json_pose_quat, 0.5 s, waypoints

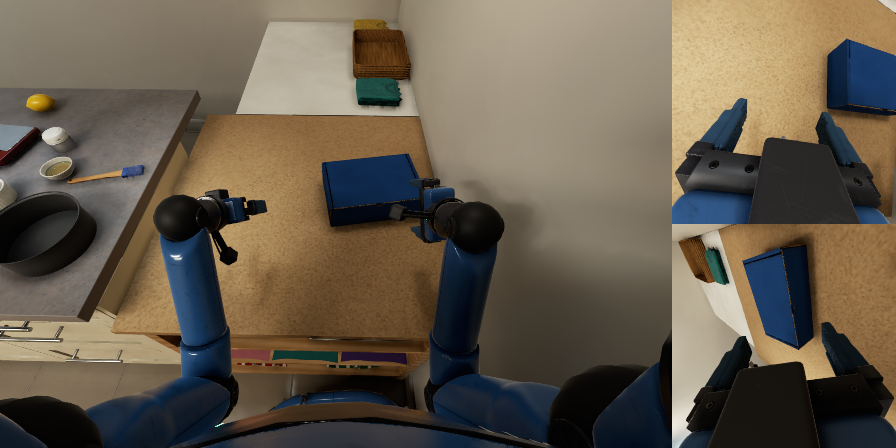R 505 -204 243, 73 7 -68, -68 -6 -73, 94. L 542 196 207, 65 -15 -75, 1 -98 20, 93. Base. Head -3 54. Camera 103 -4 752, 58 -3 -81, -5 -100 0
{"right": {"position": [0.505, -0.204, 0.243], "rotation": [0.295, -0.676, 0.619, -0.270], "gripper": 0.094}, "left": {"position": [0.542, 0.196, 0.207], "rotation": [0.093, 0.933, 0.039, 0.345], "gripper": 0.093}, "base": [0.000, 0.000, 0.000], "head": [-0.049, 0.950]}

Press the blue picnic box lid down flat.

{"done": true}
